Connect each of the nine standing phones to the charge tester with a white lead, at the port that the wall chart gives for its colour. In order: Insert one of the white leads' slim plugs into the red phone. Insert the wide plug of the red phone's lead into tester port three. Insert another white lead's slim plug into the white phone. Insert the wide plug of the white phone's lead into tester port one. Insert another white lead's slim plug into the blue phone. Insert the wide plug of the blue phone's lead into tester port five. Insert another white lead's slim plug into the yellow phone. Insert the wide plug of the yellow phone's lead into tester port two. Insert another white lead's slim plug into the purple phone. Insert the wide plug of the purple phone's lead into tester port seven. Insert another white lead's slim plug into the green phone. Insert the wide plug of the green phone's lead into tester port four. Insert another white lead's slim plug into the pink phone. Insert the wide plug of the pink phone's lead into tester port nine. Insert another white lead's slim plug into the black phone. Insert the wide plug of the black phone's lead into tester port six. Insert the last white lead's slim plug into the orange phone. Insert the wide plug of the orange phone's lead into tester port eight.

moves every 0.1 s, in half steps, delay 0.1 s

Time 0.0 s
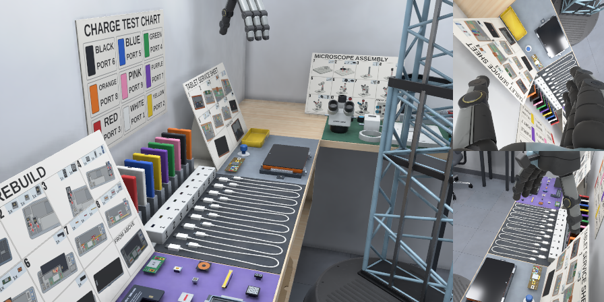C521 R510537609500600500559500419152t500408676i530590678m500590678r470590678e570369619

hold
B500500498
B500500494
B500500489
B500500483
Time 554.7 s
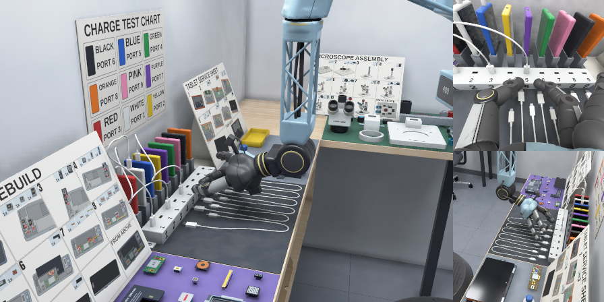C521 R487627512417545534536496593018t500479676i530626656m500520678r470626655e550481485

hold
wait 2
Rt500499500m500501500
Rt500490504m500510503r500500501
Rt500466508i500499500m500532506
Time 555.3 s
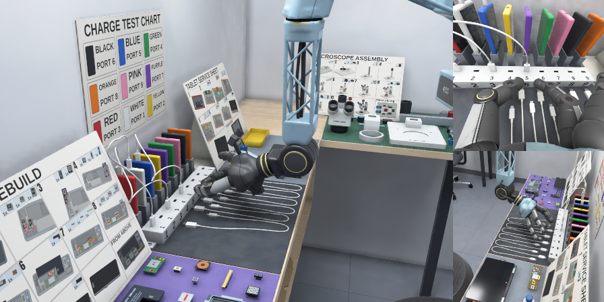C521 R487627512417545534536496593019t500479676i530626656m500521678r470626655e550481485

Rt500445505i500499501m500548504
Rt500441498i500499501m500557497r500498502
Rt500455493m500542494
Rt500475493m500525494
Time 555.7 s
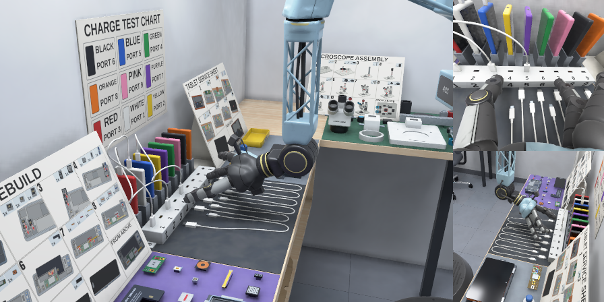C521 R487627512417545534536496593125t500426682i530625656m500574683r470625656e550481485

Rt500488495
Rt500492497
Rt500498498m500499500
Rt500503499m500495500
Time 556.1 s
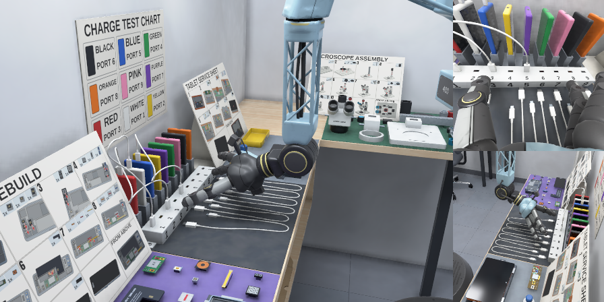C521 R487627512417545534536496593152t500408676i530625657m500590678r470625657e550481485

Rt500508500m500491500
Rt500509500m500490500
Rt500510500m500490500
Rt500509499m500490499
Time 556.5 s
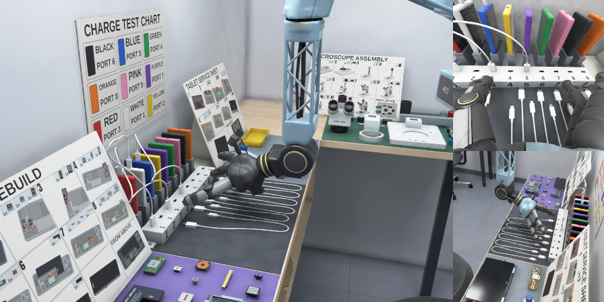C521 R487627512417545534536496593139t500417677i530625657m500579679r470625657e550481485

Rt500507499m500489499
Rt500506499m500489499
Rt500506500m500490500
Rt500507500m500489501
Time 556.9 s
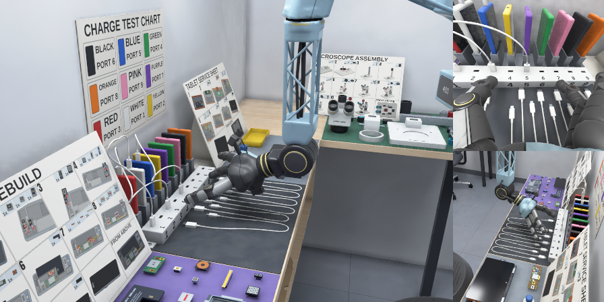C521 R487627512417545534536496593117t500426676i530625657m500566678r470625657e550481485

Rt500508500m500489501
Rt500509500m500488500
Rt500509500m500489500
Rt500509500m500489495
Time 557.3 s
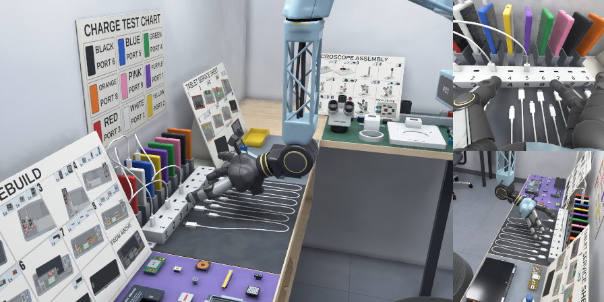C521 R487627512417545534536496593096t500434676i530625657m500553678r470625657e550481485

Rt500509500m500489490
Rt500509500m500489486
Rt500510500m500490486
Rt500510499m500490491
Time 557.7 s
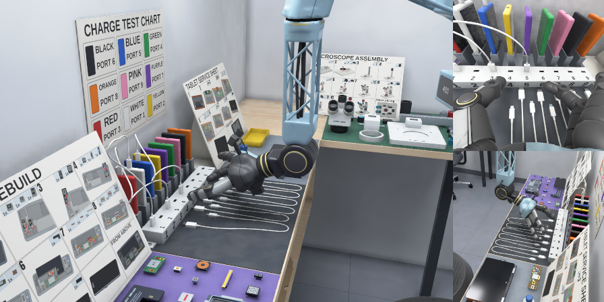C521 R487627512417545534536496593071t500443676i530625657m500538667r470625657e550481485

Rt500510495m500490496
Rt500511490m500490499
Rt500511485m500495499
Rt500510486m500495500
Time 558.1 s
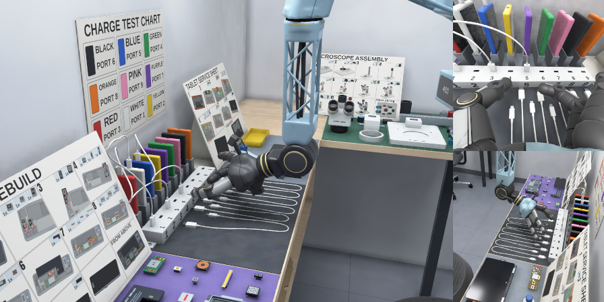C521 R487627512417545534536496593046t500457670i530625657m500526660r470625657e550481485

Rt500510491m500495500
Rt500508496m500496500
Rt500507499
Rt500506500
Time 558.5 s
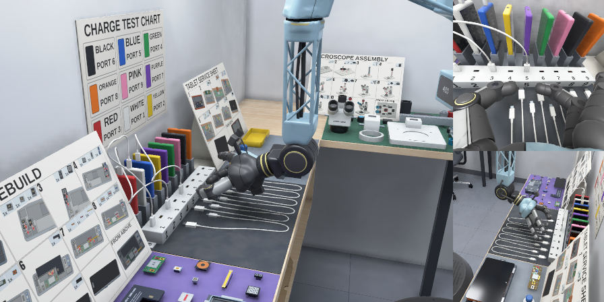C521 R487627512417545534536496593030t500468657i530625657m500522660r470625657e550481485

Rt500506500
Rt500505500
Rt500504500
Rt500501499i500498502m500495498r500499501
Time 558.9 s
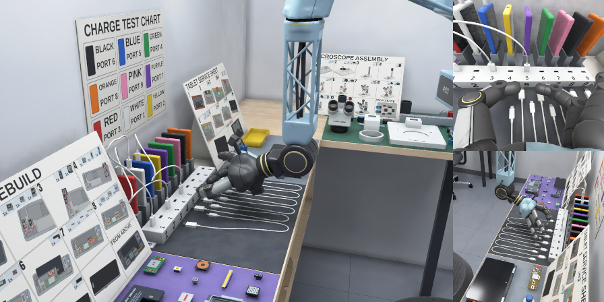C521 R487627512417545534536496593024t500474658i530625657m500522660r470625657e550481485

Rt500501500i500500501m500499500r500499500
Rm500499500
Rt500501501m500502501r500501499
Rt500501500r500505496
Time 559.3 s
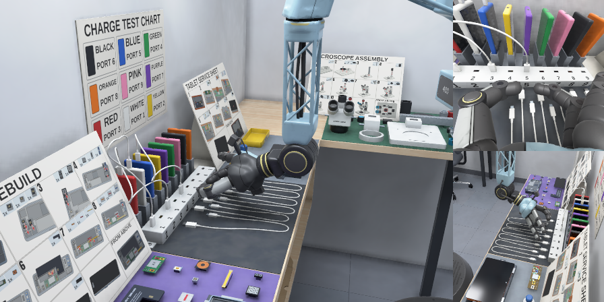C521 R487627512417545534536496593021t500475658i530624657m500520660r470620661e550481485

Ri500501499r500505496
R503500501502498499500
R504496500505486493500
R509492500508472486500
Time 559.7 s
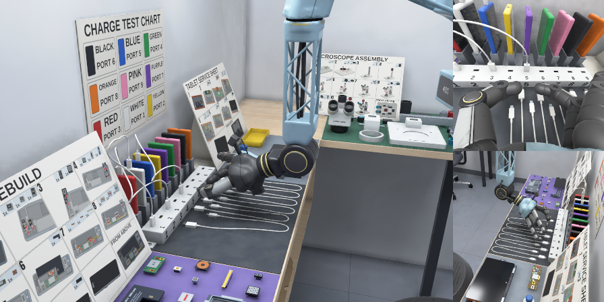C521 R487627512417546533534495594021t500476658i530623658m500521660r470624658e550481485

R510490501509466483500i500502498e513466518
R510490501509464483500
R509492500511464482500
R510492501512466484500
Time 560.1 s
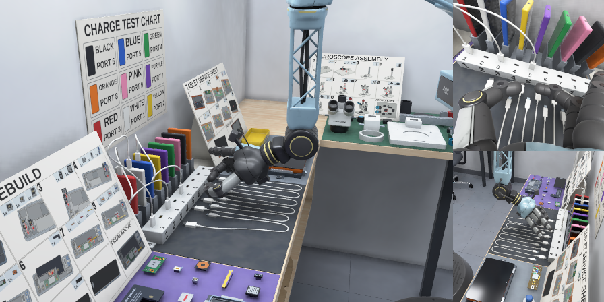C521 R489626511417553516509485598021t500476658i530623659m500521660r470623658e552475488

R510492501512464484500
R509492500512464484500
R510492501513464486500
R507492501514464488500e512476516
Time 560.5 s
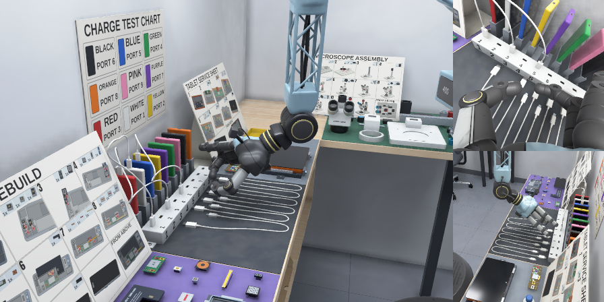C521 R491624511421562500481476595021t500476658i530623659m500521660r470623658e555468493

R506494499515464487500
R505494497516466488500
R505492497515466489500
R506494499515464489500
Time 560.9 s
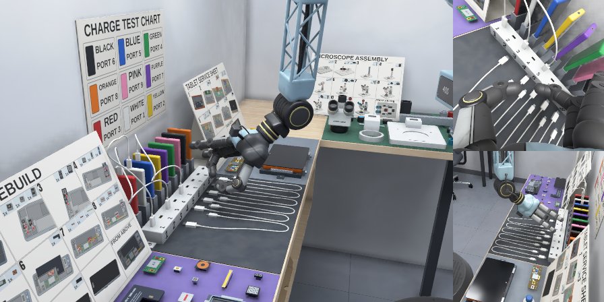C521 R493623510428569488455467583021t500476658i530623659m500521660r470623658e557464496

R506494499516464491500
R506496499516464491500
R504496495517464493500e507488505
R504496495517466493500
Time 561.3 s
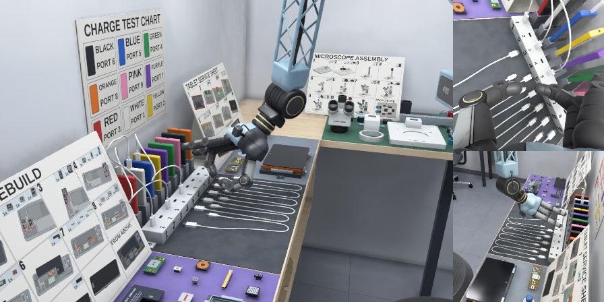C521 R494622509437575479433462564021t500476658i530623659m500521660r470623658e560460499

R506496494518466495500
R505496497518466495500
R502498496518464495500
R502498496516464496500
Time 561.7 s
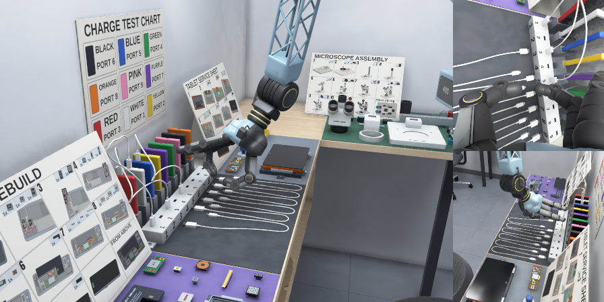C521 R495622508446580475418457539021t500476658i530623659m500521660r470623658e561458499

R504500495517464497500e503496489
R503500494517466497500
R502500492519466496500
R502500496520464498500
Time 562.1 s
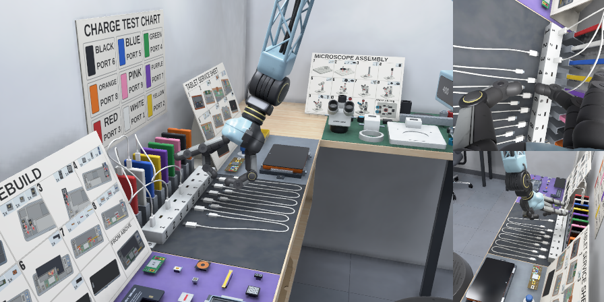C521 R496622507455585472411456510021t500476658i530623659m500521660r470623658e562457497

R502502495518464499500
R501504493518466499500
R501504493518466499500
R501504493519466501500
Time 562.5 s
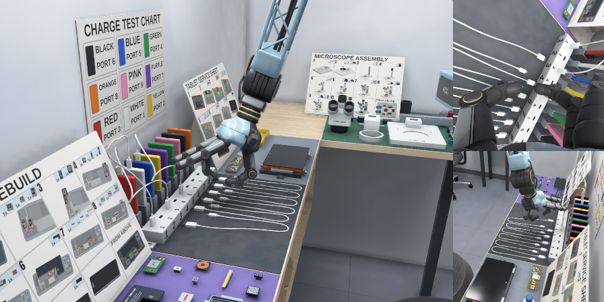C521 R497622505463589473412457480021t500476658i530623659m500521660r470623658e562457494

R500506491519464501500
R500508491519464501500
R498508492519466501500e497510467
R497508490519466501500e497510463
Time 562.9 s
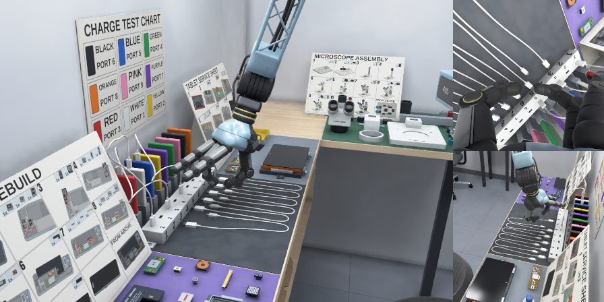C521 R497624504469592477422461451021t500476658i530623659m500521660r470623658e562458490

R497510490519466501500
R495514491519466501500
R493516492520466498500
R494518490521466497500
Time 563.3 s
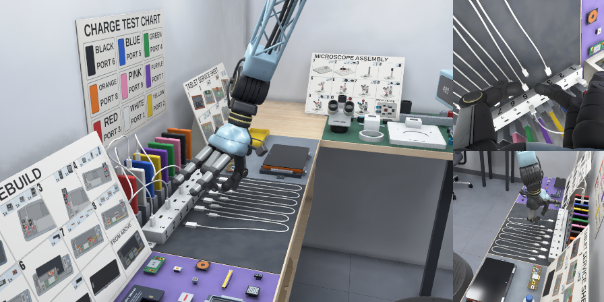C521 R496627502474595482438469428021t500476658i530623659m500521660r470623658e561460483

R494520490521468497500
R493520492522468494500
R493524492520468491500
R492526491518468487500
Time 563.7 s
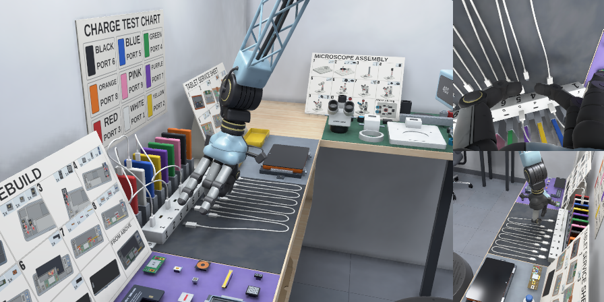C521 R495631500480598492458484411021t500476658i530623659m500521660r470623658e560465473

R494528494515470482500
R496524498514472480500
R497516499508482486500
hold
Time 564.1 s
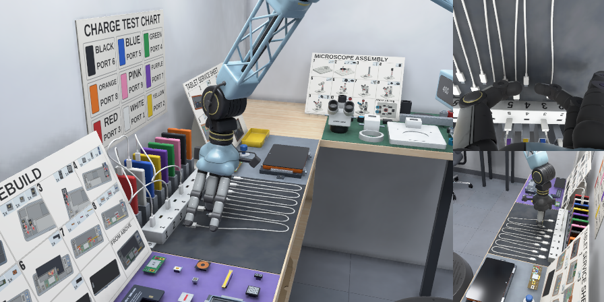C521 R494637499494600499477498403021t500476658i530623659m500521660r470623658e559477459

hold
hold
hold
hold
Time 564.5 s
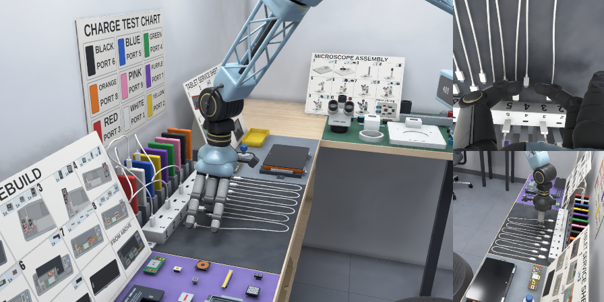C521 R494637499495600499478498402021t500476658i530623659m500521660r470623658e558479458

R497512499498500501500
R495526498497502502500
R496530500
R498524501
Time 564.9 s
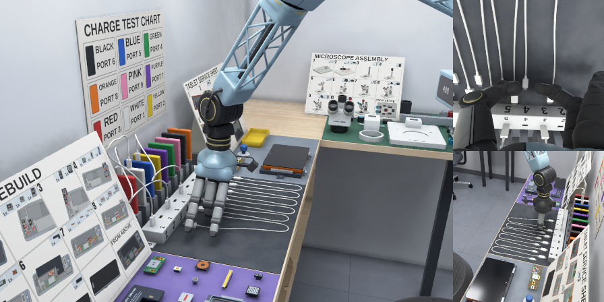C521 R493641499494600498477497403021t500476658i530623659m500521660r470623658e557481459

R502516499
R502510499
R499506498
R498504497
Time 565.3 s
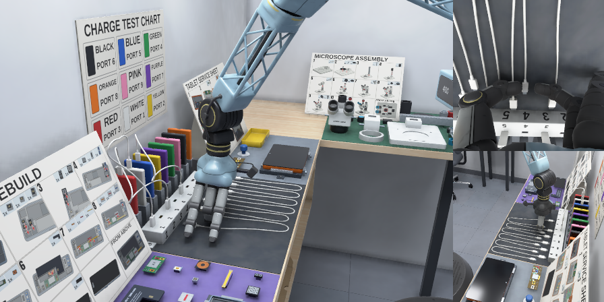C521 R493644499494600498477497403021t500476658i530623659m500521660r470623658e556483460

hold
Rt500501500
hold
hold
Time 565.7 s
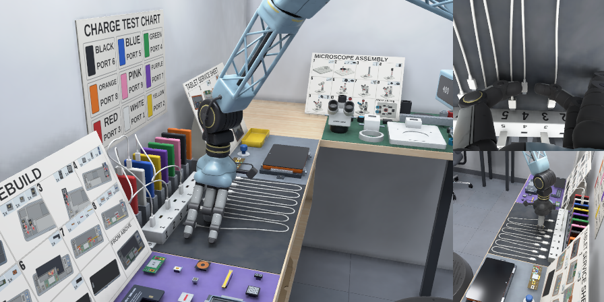C521 R493644499494600498477497403021t500476658i530623659m500521660r470623658e556484459

Rt500503500i500502498m500497500
Rt500505500m500495500
hold
Rt500501500m500495500
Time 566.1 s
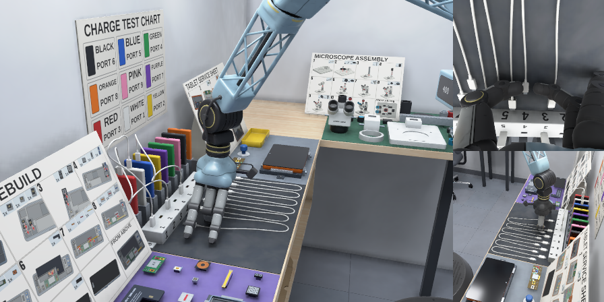C521 R493644499494600498477497403015t500479657i530622659m500518660r470623658e556484459

Rt500498500m500495500
Rm500495500
Rm500495500
Rm500495500
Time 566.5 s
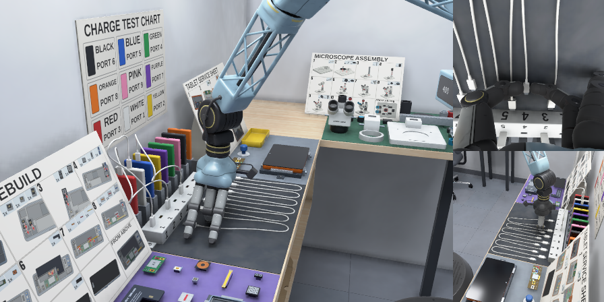C521 R493644499494600498477497403010t500479657i530622660m500512660r470623658e556484460

Rm500495500
Rm500498500
Rt500503499i500502498m500497498r500501499
Rt500505499i500499500m500495497r500498502
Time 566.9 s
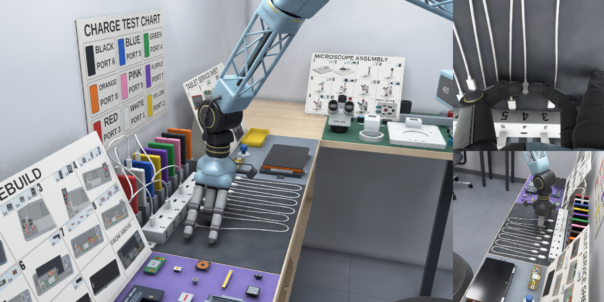C521 R493644498494600498477497403007t500478658i530622660m500509660r470623658e555484460

Ri500497502r500496504
Rt500505499i500497502r500495504
Ri500499501r500495504
Rr500496503
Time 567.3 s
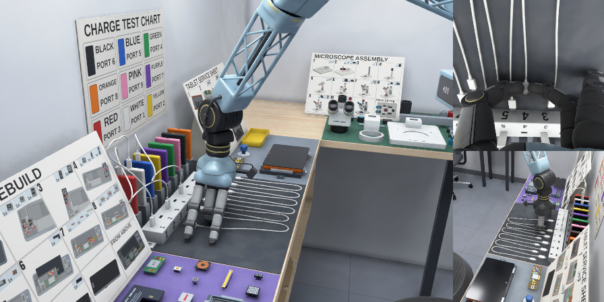C521 R493644499494600498477496403005t500480658i530615665m500508660r470618663e556484460

Ri500499500m500495497r500494504
Rt500505498i500497502m500494497r500493505
Ri500496503r500492505
Ri500492505r500492505
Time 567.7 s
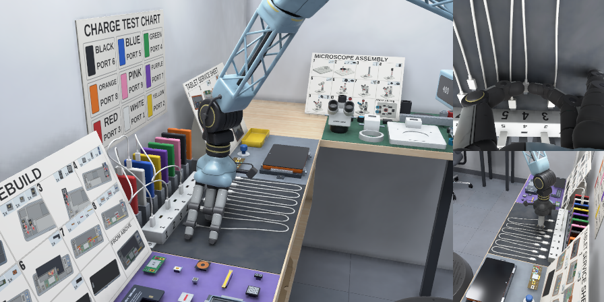C521 R493644499494600498477496403005t500480658i530615665m500508660r470612667e555484460

Rm500493496r500493505
Ri500493505m500492496r500492505
R502500503i500492505
R502498503i500492505r500495503
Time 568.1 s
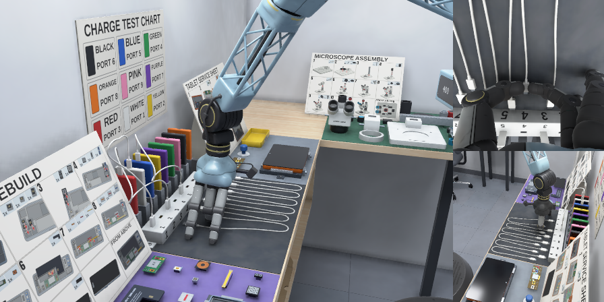C521 R493644498494600497477495403005t500481658i530612667m500508660r470608670e555483460

R501494502t500505497i500492505r500495503
R501488502i500492505r500495503
R501484502i500492505
R500480500
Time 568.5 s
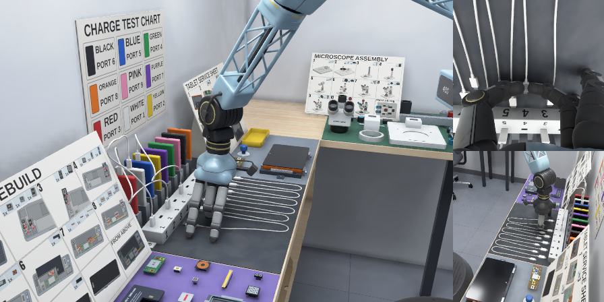C521 R493642499494600497477496403004t500481658i530604672m500508660r470602673e556482460

R500478500
R500476500
R500482500
hold
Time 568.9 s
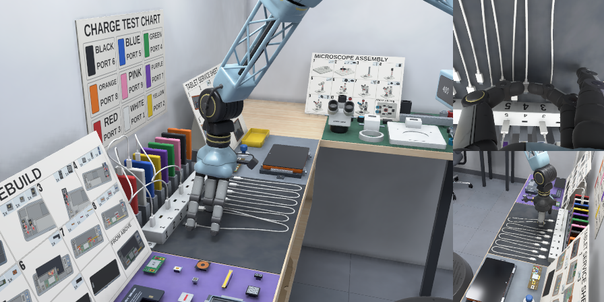C521 R493637499494600498477496403004t500481658i530601674m500508660r470601674e558479459

hold
R500500500
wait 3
Re504516475
Re507530455
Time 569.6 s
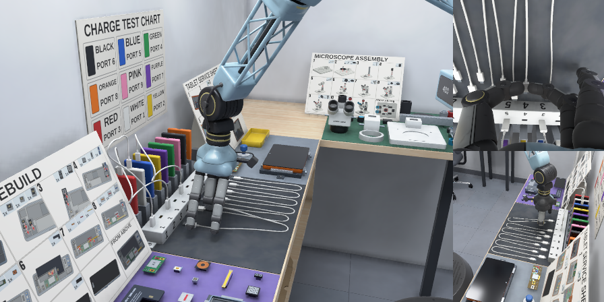C521 R493637499494600498477497403004t500481658i530601674m500508660r470601674e558479458

Re508536449
Re509538451
Re509542451
Re511544450
